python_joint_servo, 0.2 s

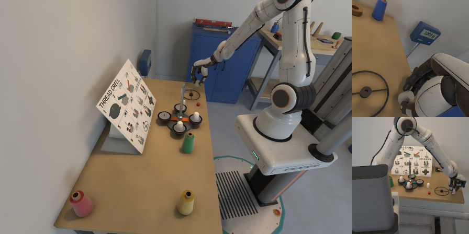R joints 79 25 118 73 18 -103, 244 -552 62, 0 0 -100, 60 -80 0, 20, tips 22 44 176, 34 86 178, 9 85 178, -14 58 84, -30 58 76. Torso joints 508. Base. Camera 634 458 666, -18 -72 -66, -98 18 8
arm.servo_j([1.379, 0.429, 2.055, 1.279, 0.309, -1.793])
arm.gripper.move(0.020)
arm.move_thumb(0.022, 0.044, 0.176)
arm.move_index(0.034, 0.086, 0.178)
arm.move_middle(0.009, 0.085, 0.178)
arm.move_ring(-0.014, 0.058, 0.084)
arm.move_little(-0.030, 0.058, 0.076)
torso.move(0.508)
base.move(0.000, 0.000, 0.000)

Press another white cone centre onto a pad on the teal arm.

arm.servo_j([1.310, 0.342, 2.156, 1.314, 0.321, -1.852])
arm.gripper.move(0.005)
arm.move_thumb(0.024, 0.068, 0.169)
arm.move_index(0.032, 0.074, 0.174)
arm.move_middle(0.008, 0.073, 0.172)
arm.move_ring(-0.015, 0.059, 0.080)
arm.move_little(-0.030, 0.059, 0.073)
